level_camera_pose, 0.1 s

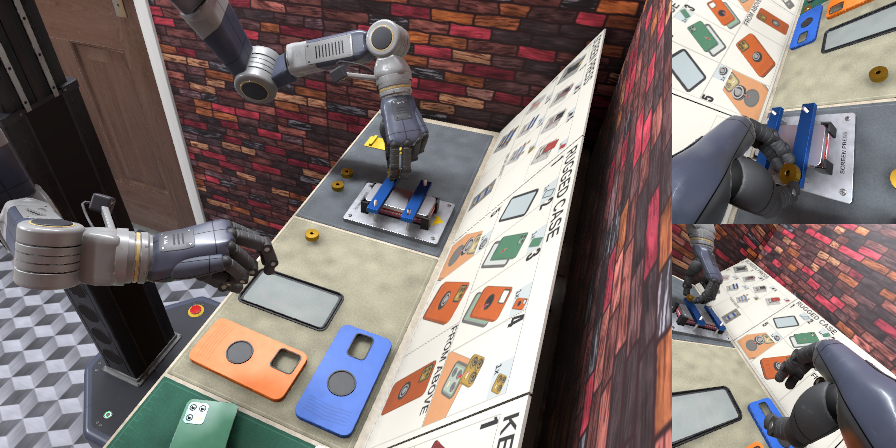R -131 493 468, 51 85 15, 81 -53 24, 37, tips 15 20 125, 24 73 125, 6 73 125, -10 40 66, -21 39 59. L 94 568 809, 0 100 1, -21 -1 98, 18, tips 15 -30 124, 24 -63 125, 7 -63 125, -10 -41 57, -22 -41 51. Base. Camera 635, -2 66 75, 100 3 0
R467623367551585515581447524037t500500500i500500500m500500500r500500500l500500500 L524642452500600501479499598018t500500500i500500500m500500500r500500500l500500500 B500500500

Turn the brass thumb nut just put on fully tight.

Rr500501500 L523642452500600500524500597002t500484495i498509497m500506498r499499499l500500499
